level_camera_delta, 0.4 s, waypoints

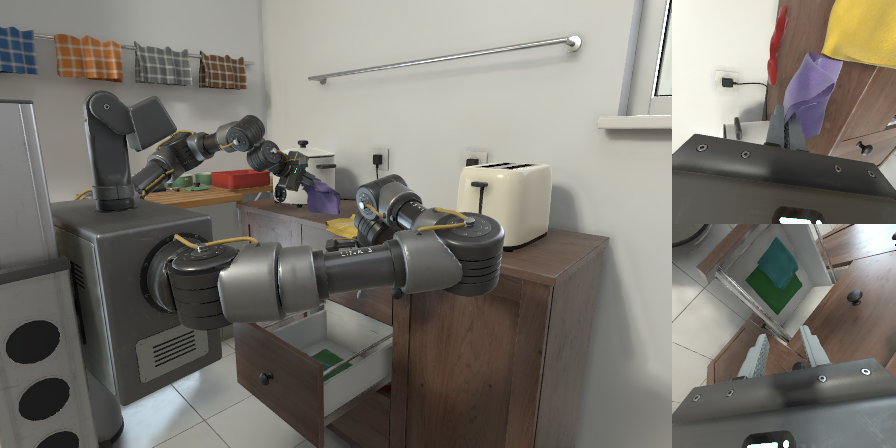R 53 369 923, -14 85 51, -24 -53 82, 44. L -65 157 1259, 66 44 61, -32 90 -29, 3. Base. Camera 1080, 0 23 97, 100 1 0

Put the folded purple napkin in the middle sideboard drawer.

R500500500 L503480485487506515498 B500500500
